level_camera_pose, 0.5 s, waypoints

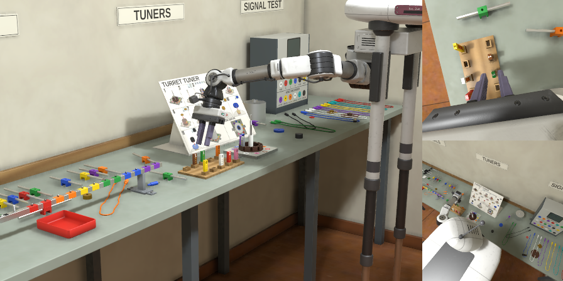R -33 569 2242, -22 93 -29, -80 -1 59, 24. Base. Camera 659, 0 24 97, 100 1 0
R492642810478593471420499559024 B500500500

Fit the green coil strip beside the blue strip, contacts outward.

R492649810478593471420499560020
